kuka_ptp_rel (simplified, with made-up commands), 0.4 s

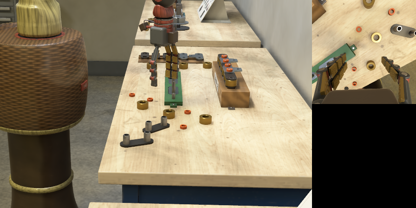R joints 13 16 34 99 2 30 4, 529 -112 113, 0 2 -100, -33 -94 -2, 97. Torso joints 328. Base. Camera 891 -1743 623, -22 92 -34, 97 23 1

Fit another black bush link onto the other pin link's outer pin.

PTP_REL {A1 10.81, A2 6.15, A3 -1.70, A4 -7.26, A5 0.20, A6 2.50, A7 -1.39}
